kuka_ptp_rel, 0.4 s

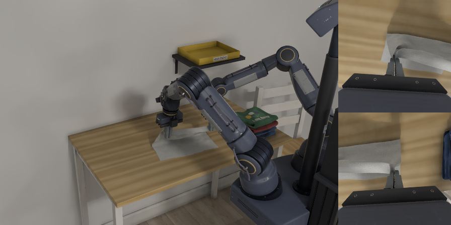R joints -17 55 29 85 -50 63 -106, 479 67 88, 12 0 -99, -12 -99 -1, 2. L joints 22 31 21 95 -39 53 -162, 512 289 95, 13 0 -99, 0 -100 0, 2. Torso joints 436. Base. Camera -737 1049 985, 75 -46 -47, -51 -86 2

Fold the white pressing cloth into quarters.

R: PTP_REL {A1 -0.46, A2 1.31, A3 -1.11, A4 3.82, A5 -1.05, A6 -3.40, A7 3.36}
R: GRIP(0.0)
L: PTP_REL {A1 1.11, A2 0.42, A3 -1.08, A4 3.66, A5 -1.00, A6 -3.09, A7 1.08}
L: GRIP(0.0)
